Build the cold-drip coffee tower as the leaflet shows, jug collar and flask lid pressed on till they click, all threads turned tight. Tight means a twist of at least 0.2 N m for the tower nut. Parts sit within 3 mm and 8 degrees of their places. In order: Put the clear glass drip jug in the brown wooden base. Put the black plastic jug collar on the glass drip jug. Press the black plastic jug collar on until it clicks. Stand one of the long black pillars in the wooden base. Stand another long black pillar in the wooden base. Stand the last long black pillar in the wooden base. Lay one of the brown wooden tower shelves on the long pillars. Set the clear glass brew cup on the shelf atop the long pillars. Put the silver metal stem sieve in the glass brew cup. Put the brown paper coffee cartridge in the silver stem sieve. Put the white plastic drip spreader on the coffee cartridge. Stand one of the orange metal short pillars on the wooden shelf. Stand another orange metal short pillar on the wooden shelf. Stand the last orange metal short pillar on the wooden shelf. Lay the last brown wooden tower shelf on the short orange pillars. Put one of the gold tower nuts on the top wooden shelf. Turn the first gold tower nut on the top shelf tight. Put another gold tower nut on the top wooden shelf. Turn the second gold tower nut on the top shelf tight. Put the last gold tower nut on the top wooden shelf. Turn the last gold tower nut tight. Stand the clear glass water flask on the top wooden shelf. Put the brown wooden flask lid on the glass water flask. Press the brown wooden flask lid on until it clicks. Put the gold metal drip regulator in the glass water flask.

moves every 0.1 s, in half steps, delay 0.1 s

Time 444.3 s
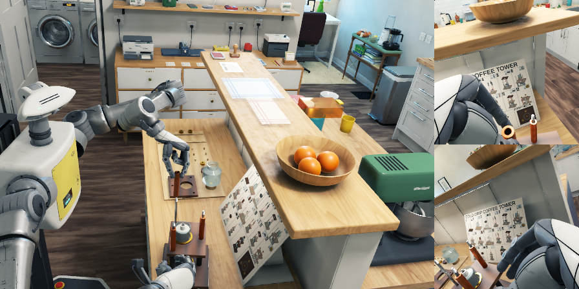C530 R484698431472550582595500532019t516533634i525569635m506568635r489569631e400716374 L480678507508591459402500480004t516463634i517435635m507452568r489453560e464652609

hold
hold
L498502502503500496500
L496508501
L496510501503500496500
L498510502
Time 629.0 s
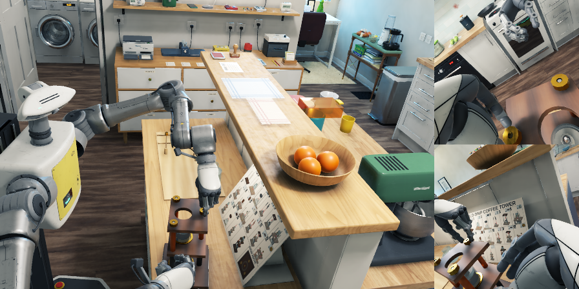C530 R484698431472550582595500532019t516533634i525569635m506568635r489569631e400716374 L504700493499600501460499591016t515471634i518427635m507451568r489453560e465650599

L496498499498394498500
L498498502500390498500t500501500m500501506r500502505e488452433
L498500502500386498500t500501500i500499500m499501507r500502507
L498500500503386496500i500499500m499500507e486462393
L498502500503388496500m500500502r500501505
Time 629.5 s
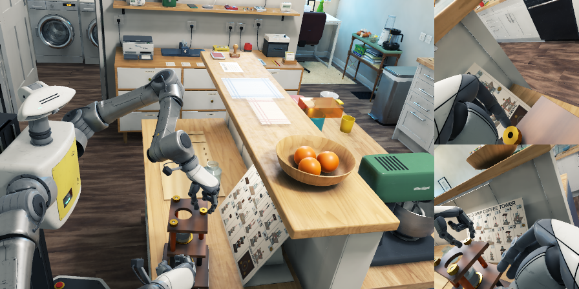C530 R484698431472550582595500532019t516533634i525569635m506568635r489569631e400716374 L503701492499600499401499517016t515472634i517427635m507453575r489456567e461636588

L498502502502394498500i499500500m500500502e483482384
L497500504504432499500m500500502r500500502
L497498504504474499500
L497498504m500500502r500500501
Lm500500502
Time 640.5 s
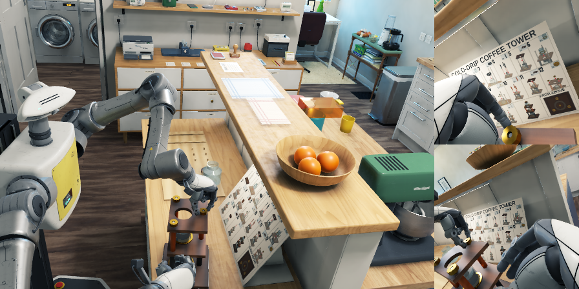C530 R484698431472550582595500532019t516533634i525569635m506568635r489569631e400716374 L503702492500600501418500443012t515469634i517429635m507453579r489457571e456630562

Li500499500
L498498502500502500500i500503499
Lt500494498i501509498m500500498r500500498
L497498504498512500500t501488496i502514496m500500496r500500497
L497498504498544500500t501487496i502514496r500500497e506498539
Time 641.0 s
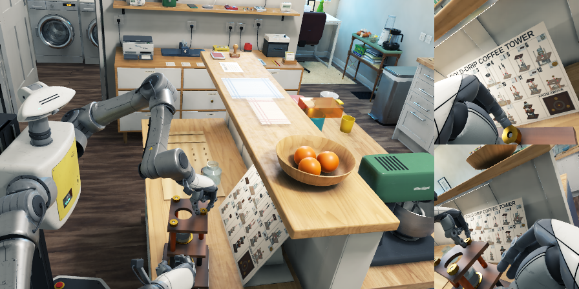C530 R484698431472550582595500532019t516533634i525569635m506568635r489569631e400716374 L503702492500600501416500445010t516467634i517430635m507453579r489456570e456630562

L498498502500578500500t501487496i502514496m500500497r500500497
L497498504498598500500t501487496m500500497r500500497
L498498502498608500500t501487497m500500497r500500497e520530606
L498498502498612500500t500488497m500500497r500500497
L496498501498614502500t501488497m500500497r500499497e516544593
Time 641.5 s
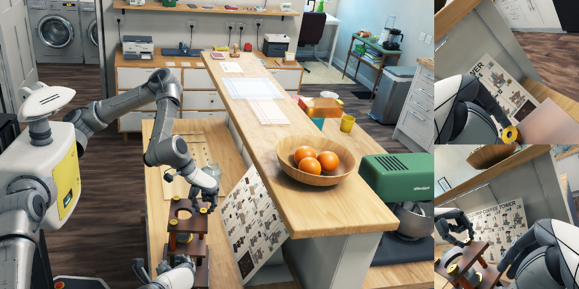C530 R484698431472550582595500532019t516533634i525569635m506568635r489569631e400716374 L504702492501600501402500520009t516467633i517431635m507452573r489456565e459633582

L496498501498610502500t500488496m500500497r500499497
L496498501496604501500t500488497m500500497r500499497
L496498501496602501500t500488497m500499497r500499498
L496498501498598502500t500488497e535592507
L496498499500602502500t500488497r500498499e545624483
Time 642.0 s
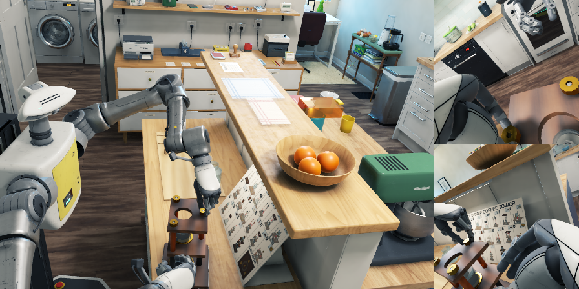C530 R484698431472550582595500532019t516533634i525569635m506568635r489569631e400716374 L504702492501600500461500592009t516466634i516431635m507452569r489455561e463644599

L498498502500608502500t500487496
L496498501500612502500t500487496
L496498501500612502500t500487496
L494498501500586502500t500487496
L493498503502542502500t500487496
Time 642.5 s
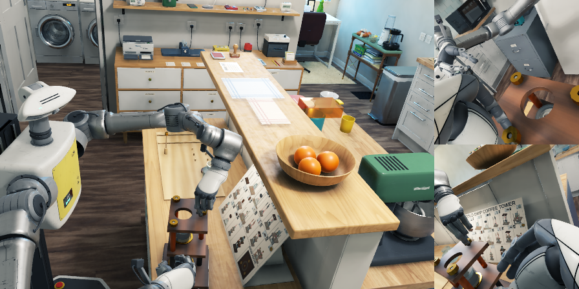C530 R484698431472550582595500532019t516533634i525569635m506568635r489569631e400716374 L504702492500600499553501585010t516468634i517432635m507451568r489453560e472666586

Lt501486496
Lt501485496i502512497
Lt501486496i502511497
L495498503502498500500t500493498i501505498
L496498501502494500500t500501500i500500499
L496496501502488498500
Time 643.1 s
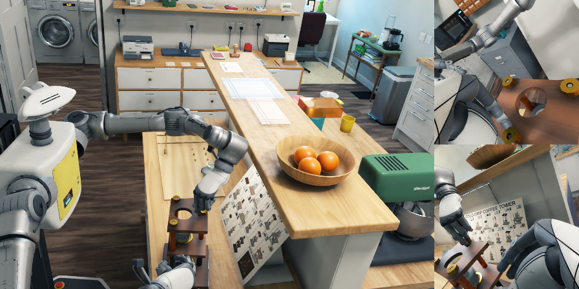C530 R484698431472550582595500532019t516533634i525569635m506568635r489569631e400716374 L504702492499600499561501579010t516468634i517432635m507451568r489453560e472668579

L497494504500478498500i500499500
L497494504500452500500t500500499e495484548
L499494504500416500500t500501500i500498501
L497494504500396498500t500502500i500497501
L495496505500392498500i500498500
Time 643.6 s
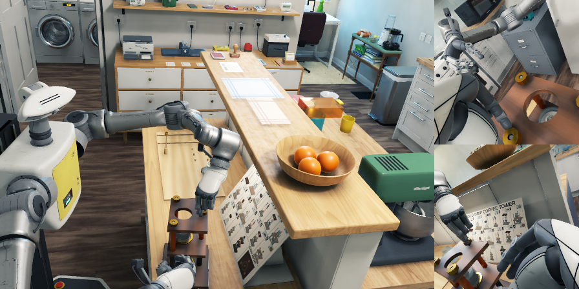C530 R484698431472549582595500532019t516533634i525569635m506568635r489569631e400716374 L504701492500600500528500596014t515471634i517430635m507451568r489453560e471664590

L495498503498394500500m500500501r500501501
L496498501498396498500i500499500m500501504r500502503
L498498502498396498500e479438489
L498498502498392498500
L498498502498388498500m500501504r500501504
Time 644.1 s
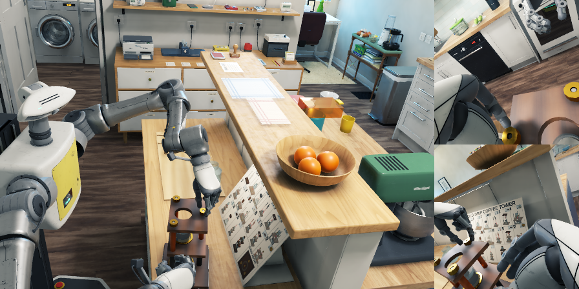C530 R484698431472550582595500532019t516533634i525569635m506568635r489569631e400716374 L503701492499600501438499578016t515472634i517427635m507452571r489455563e464647598

L498498500501386496500m499501505r500501505
L500500500503388496500e492462396
L500502500503386496500i500499500r500500503
L498502502503404496500m500500502r500500503
L495500503504446499500m500500502
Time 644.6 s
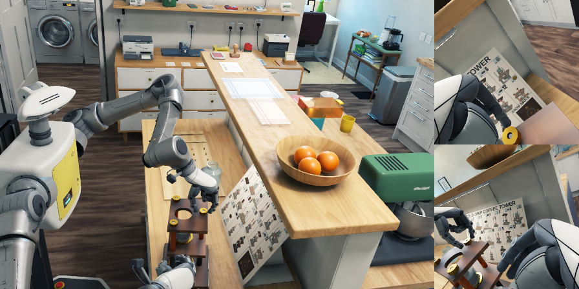C530 R484698431472550582595500532019t516533634i525569635m506568635r489569631e400716374 L504701492499600499401499488016t515472634i517426636m507454576r489456568e462637578

L497496504504482499500i499500500m500500502
L499496506502496498500m500500502r500500501
Lm500499502
hold
hold
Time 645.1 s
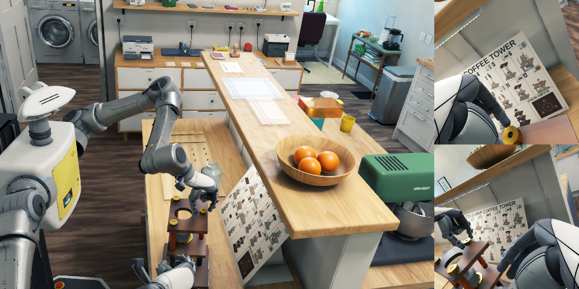C530 R484698431472550582595500532019t516533634i525569635m506568635r489569631e400716374 L504702492500600500407500464017t515472634i516425636m507454579r489456571e461636571

hold
L498498502
hold
hold
L498500502500502500500t500499500i500502500e499498496
L498500502500506500500t500496500i500505500
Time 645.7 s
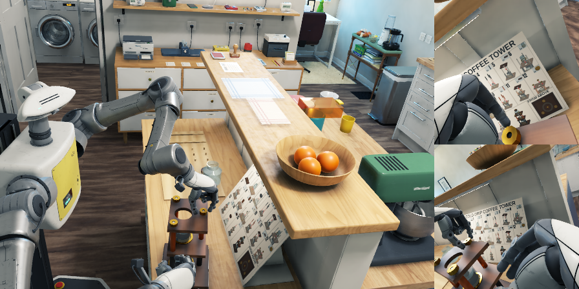C530 R484698431472550582595500532019t516533634i525569635m506568635r489569631e400716374 L504702492500600500406500465017t515472634i516425636m507453580r489456571e461636570

Lt501496500i500506500
L498498502498502500500t500496500i500506500
L498498502498502500500t501496500i500502499
L498498502500504500500i500501499
Lt500498499i501506498
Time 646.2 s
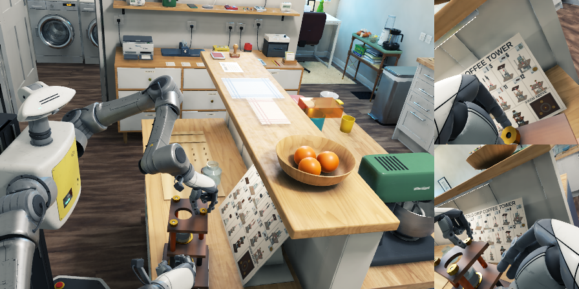C530 R484698431472550582595500532019t516533634i525569635m506568635r489569631e400716374 L504702492500600500405500468011t515468634i516430636m507453580r489456571e461636571

L498498502500508500500t501493498i502512498m500500498r500500498
L497498504500536500500t501487496i503517496m500500496r500500497
L497498504498568500500t501486496i503517495r500500497
L497498504498594500500t501486496m500500497r500500497e513528589
L495498503498606502500t501486496i502516495m500500497r500500497
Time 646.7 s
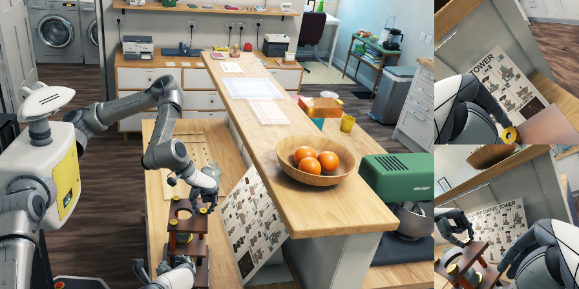C530 R484698431472549582595500532019t516533634i525569635m506568635r489569631e400716374 L504702492500600500400500502009t516467634i517432636m507453576r489456568e462638579

L496498501498612502500t501486496m500500497r500500497
L496498501498612502500t501486496m500500497r500499497e510544568
L497498504498610500500t501486496m500500497r500499497
L498498502498604500500t501486496m500500497r500499497
L498498502498604502500t501486496m500500497r500499497e526582500
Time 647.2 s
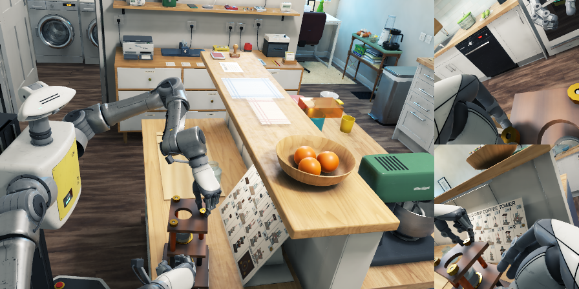C530 R484698431472550582595500532019t516533634i525569635m506568635r489569631e400716374 L504702492501600501448499585009t516467634i517432636m507453572r489455563e465647598

L498498502497606504500t501486496m500500497
L500498502497608504500
L498498502500612502500t501485496m500499498r500499499
L498498502500614502500t501486496
L498498500500612502500t501486496e503514363
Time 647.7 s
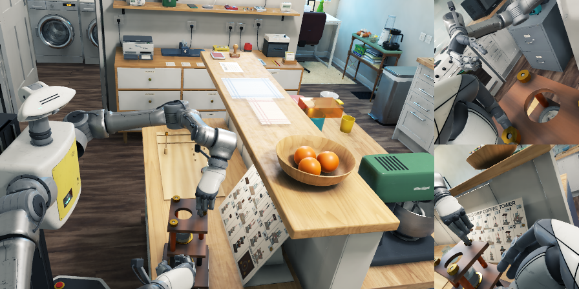C530 R484698431472550582595500532019t516533634i525569635m506568635r489569631e400716374 L504702492501600500541500591009t516467634i517432636m507452568r489454560e471665589

L496498501500580502500t502486496
L496498501502538502500
hold
hold
L496498501502498500500t502487496i502514496
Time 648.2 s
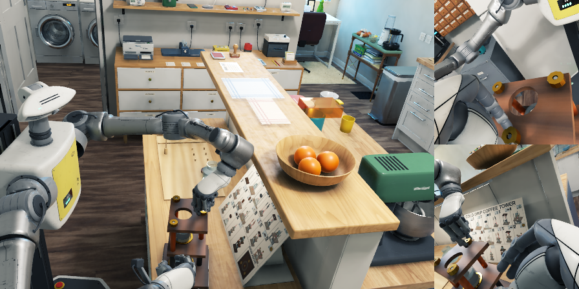C530 R484698431472550582595500532019t516533634i525569635m506568635r489569631e400716374 L504702492499600499578501563010t516468634i517432636m507452568r489453560e471667571

L496496501500490500500t501494499i501506499e499492504
L498494502500464498500t500499500i500499500
L498492502500434498500t500500499
L497492504500410500500t500500499i500499500
L497494504498394500500i500499500e486462603
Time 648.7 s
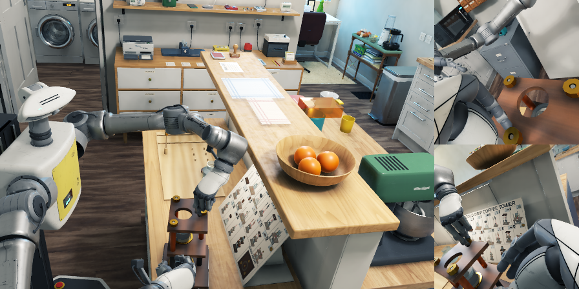C530 R484698431472549582595500532019t516533634i525569635m506568635r489569631e400716374 L504701492500600501553499585013t515470634i517431636m507452568r489453560e471665579

L495496503498392500500t500501500i500498500
L493496503496392499500t499504500i499496499
L496498501496394497500
L496498501498396498500t500502500i500497500m500501502r500501502
L496498501498394498500m500501506r500502505
